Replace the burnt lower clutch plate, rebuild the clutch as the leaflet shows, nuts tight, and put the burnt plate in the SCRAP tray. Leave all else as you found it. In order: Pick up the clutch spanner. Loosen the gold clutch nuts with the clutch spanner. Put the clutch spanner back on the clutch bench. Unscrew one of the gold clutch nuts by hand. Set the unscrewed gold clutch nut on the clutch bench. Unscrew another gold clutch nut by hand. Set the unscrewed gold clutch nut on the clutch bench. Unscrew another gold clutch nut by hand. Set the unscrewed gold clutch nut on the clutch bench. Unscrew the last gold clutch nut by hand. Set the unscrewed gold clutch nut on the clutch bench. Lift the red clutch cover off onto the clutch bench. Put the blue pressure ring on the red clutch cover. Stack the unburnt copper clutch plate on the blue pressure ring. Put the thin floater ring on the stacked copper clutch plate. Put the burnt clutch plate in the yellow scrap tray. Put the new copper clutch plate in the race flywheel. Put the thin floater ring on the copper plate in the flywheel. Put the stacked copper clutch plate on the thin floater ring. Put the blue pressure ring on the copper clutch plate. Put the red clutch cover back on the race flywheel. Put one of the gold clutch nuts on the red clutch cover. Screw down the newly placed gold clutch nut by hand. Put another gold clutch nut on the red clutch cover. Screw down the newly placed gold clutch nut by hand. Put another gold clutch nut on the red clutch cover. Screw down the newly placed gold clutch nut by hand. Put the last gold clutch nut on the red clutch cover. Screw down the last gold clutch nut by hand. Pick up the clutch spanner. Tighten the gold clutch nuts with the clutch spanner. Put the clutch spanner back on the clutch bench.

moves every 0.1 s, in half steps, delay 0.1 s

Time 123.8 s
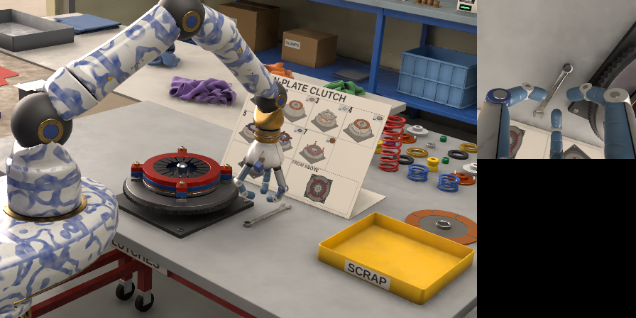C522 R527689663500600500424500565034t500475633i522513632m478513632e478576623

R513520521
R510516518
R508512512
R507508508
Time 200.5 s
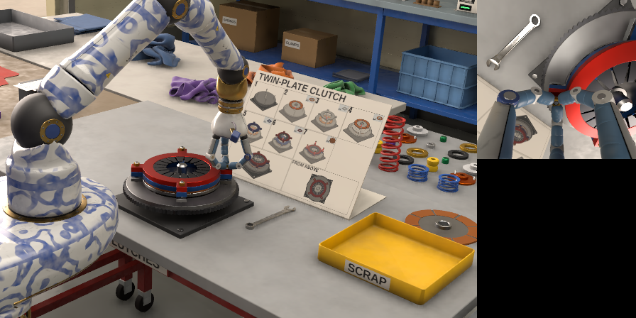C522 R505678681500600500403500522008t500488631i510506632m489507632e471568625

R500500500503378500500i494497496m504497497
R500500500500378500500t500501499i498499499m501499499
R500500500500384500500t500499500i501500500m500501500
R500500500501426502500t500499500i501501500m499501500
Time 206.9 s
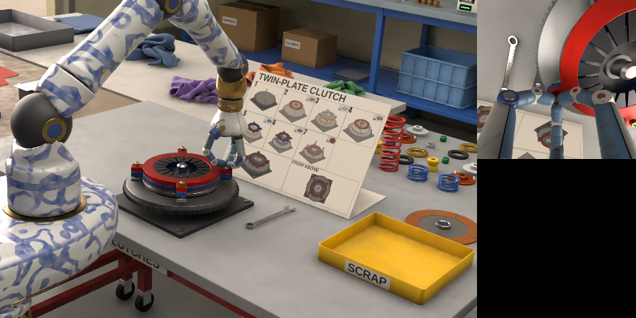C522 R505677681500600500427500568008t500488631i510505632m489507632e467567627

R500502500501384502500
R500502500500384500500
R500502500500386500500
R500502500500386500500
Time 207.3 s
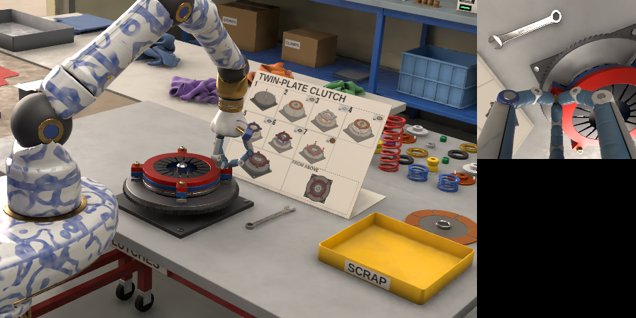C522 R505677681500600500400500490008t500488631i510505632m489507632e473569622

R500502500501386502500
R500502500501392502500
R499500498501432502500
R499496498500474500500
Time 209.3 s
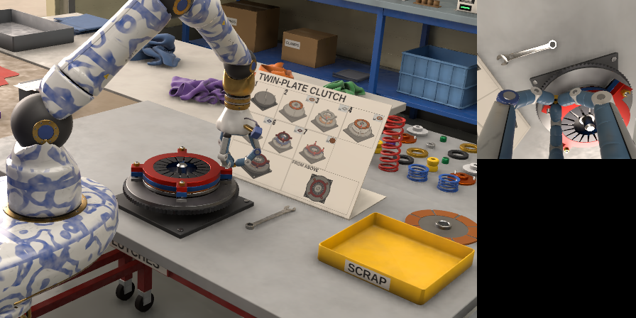C522 R509671666500600500400500505008t500487631i508506632m489506632e472562611

R516522449498614501500
R518530444497612500500
R516536443497612500500
R515542444500612500500
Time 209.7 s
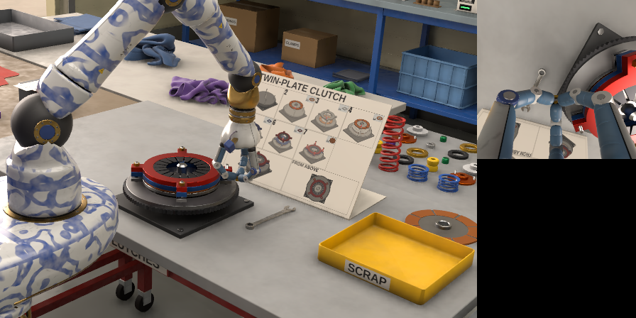C522 R512676655500600500437500577008t500487631i508506632m489506632e469560611

R515548447500612500500
R516550446497614500500
R516552446497614500500
R516552449499610498500
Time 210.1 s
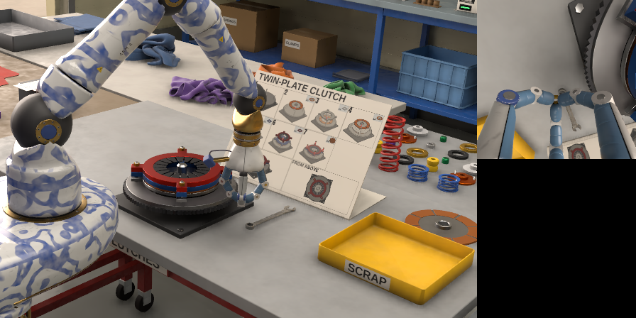C522 R515686644500600500514500599008t500487631i508506632m489506632e471562614

R511552455499598498500
R509548465500580500500t500507495i493494494m510495492
R507542478500546500500
R504536489500516500500
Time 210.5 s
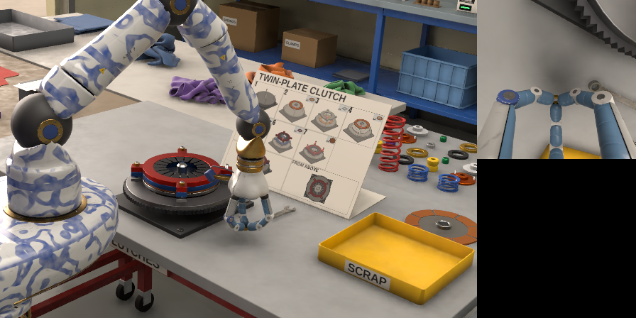C522 R518697635500600500575500566008t500487631i508506632m489506632e474567617

R500522497
hold
hold
hold
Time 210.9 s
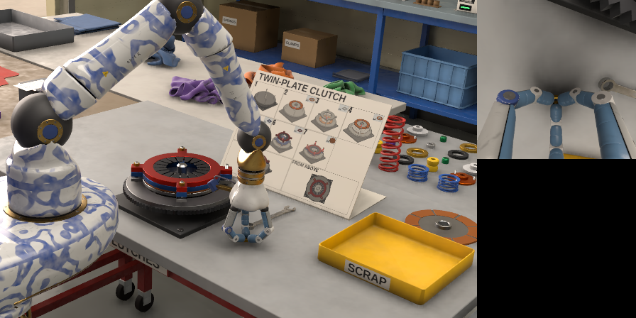C522 R519702633500600500580500560008t500487631i508506632m489506632e477571618

R500502500
R500506500
R500508500
R500510500i494493495m510495493
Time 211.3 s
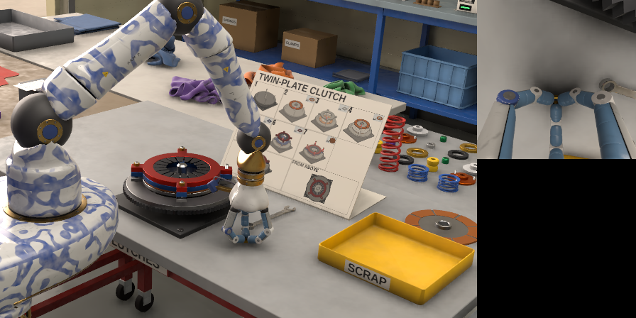C522 R519703633500600500580500560008t500487631i508506632m489506632e477571618

R500510500
R500510500
R500500500
hold
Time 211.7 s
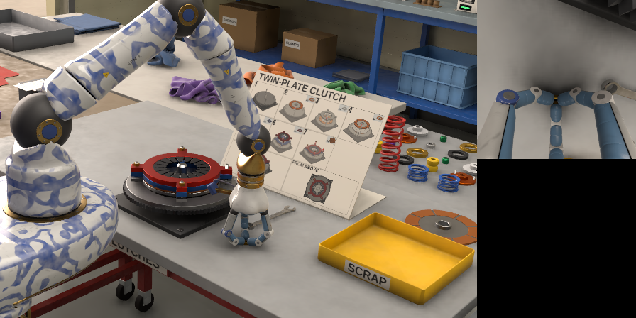C522 R519704633500600500580500560008t500487631i509506631m489506632e478572618

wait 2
R500500500
hold
Rt500504497i496496497m506497496
Rt500501499i499499499m501499499
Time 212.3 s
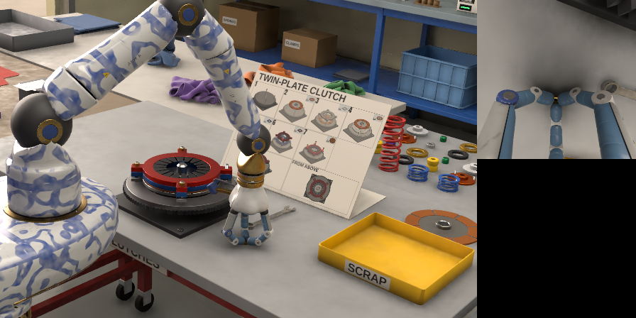C522 R519704633500600500580500560008t500487631i509506632m489506632e478572618

Rt500499500i501500500m499500500
Rt500498500i502501500m498501500
Rt500497500
Rt500497500i503502500m497502500
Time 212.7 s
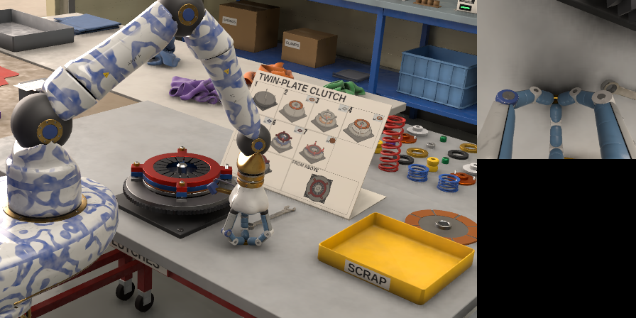C522 R519704633500600500580500560009t500486631i509506632m488506632e478572618

Rt500495500i507504500m495503500
Rt500496501i506504501m495503501
Ri505503501
hold
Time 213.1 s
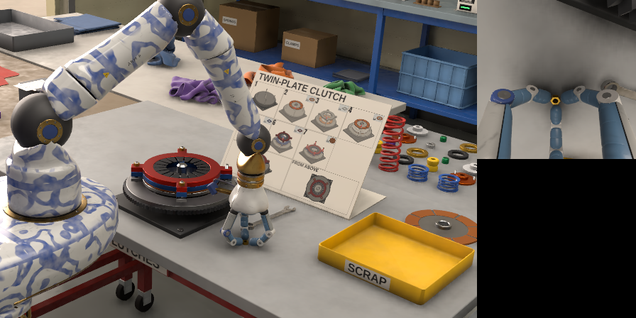C522 R519704633500600500580500560020t500481631i515509632m484508632e478572618

hold
Rm500501500
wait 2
R497482500
R494462502500506500500
R481448509499538498500
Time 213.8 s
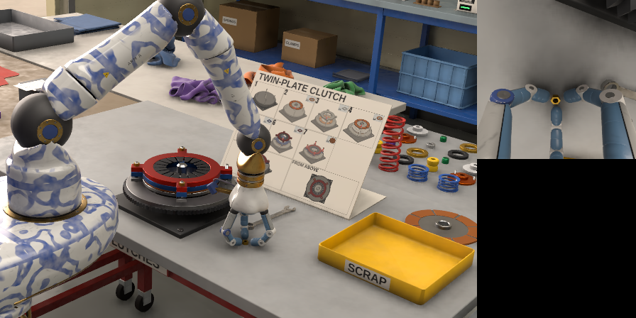C522 R518702633500600500580500560024t500480632i517511632m483510633e477571618

R466442516499574498500
R455440521498596501500
R449438524498606501500
R447440525498608501500
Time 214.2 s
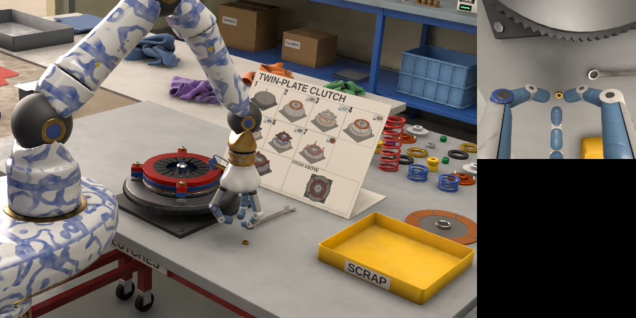C522 R512691636501600500598499519024t500480632i517511632m483510633e466562622

R446442526497608500500
R444448528497610500500
R443454529500610500500
R446464526500610500500
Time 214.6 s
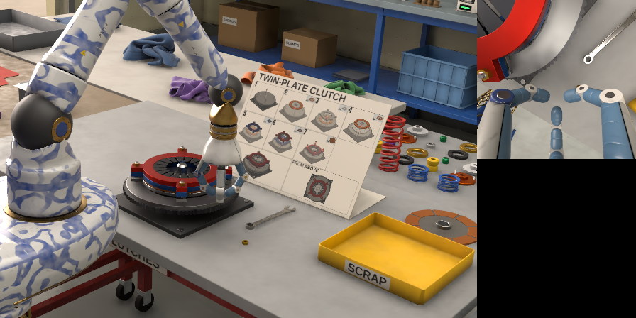C522 R501678642501600500582499443024t500480632i517511632m483510633e449555627

R449474524498610501500
R450482522498610501500
R452486524497608500500
R453490523497602500500
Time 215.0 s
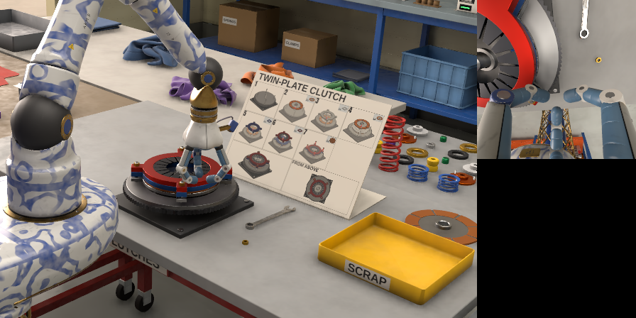C522 R490672647501600500516500401024t500480632i517511632m483510633e434552630

R458494521500592500500
R468498515500570500500
R480500507498546501500
R490500504498522501500
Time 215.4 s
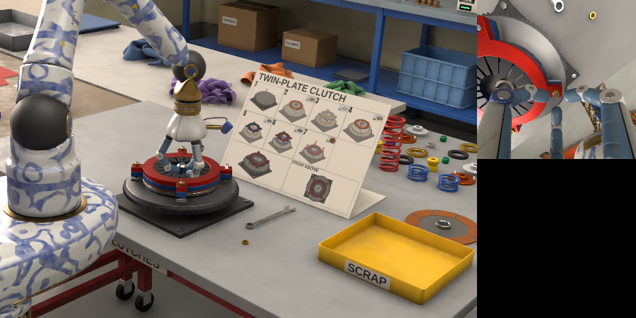C522 R481671652501600500453500412024t500480632i517511632m483510633e424552634

hold
hold
hold
hold
R502510499
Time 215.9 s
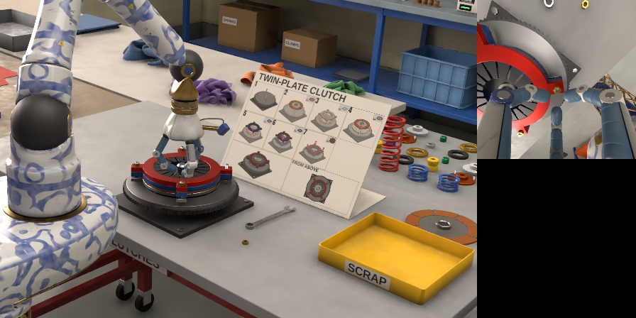C522 R480671652500600499445500417024t500480632i517511632m483510633e422553635

R500522497
R500528497
R500526497
R500522500
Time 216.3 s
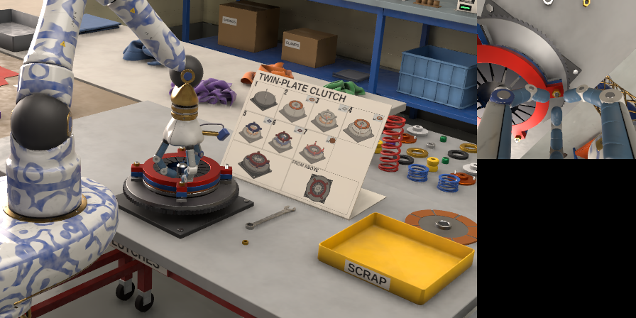C522 R480674652500600499445499417024t500480632i517511632m483510633e424555637

R500518500t500503500i498498500m502498500
R500510500t500505500i496497500m504497500
hold
Rt500504500i496498500m505498500
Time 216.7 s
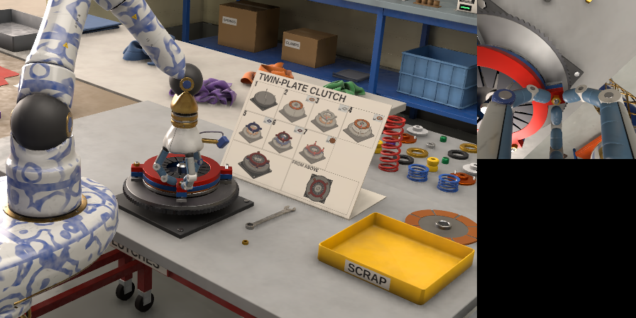C522 R480678652500600499445499417020t500483632i516509633m484509633e426556639

Rt500504500i496498500m505498500
Ri496498500m505498500
Rt500499500i496497500m502499500
Rt500500499i499499499m501499499
